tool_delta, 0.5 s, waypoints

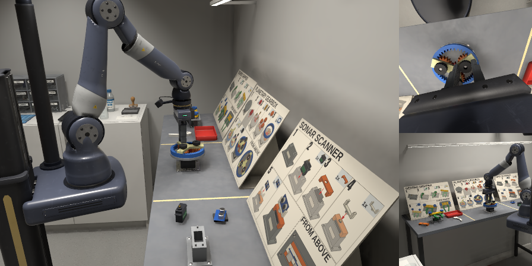R -69 424 1139, -1 100 0, -23 0 97, 29. Base. Camera 529, 0 33 94, 100 1 0

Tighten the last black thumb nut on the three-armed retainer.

R500500500500500550493 B500500500
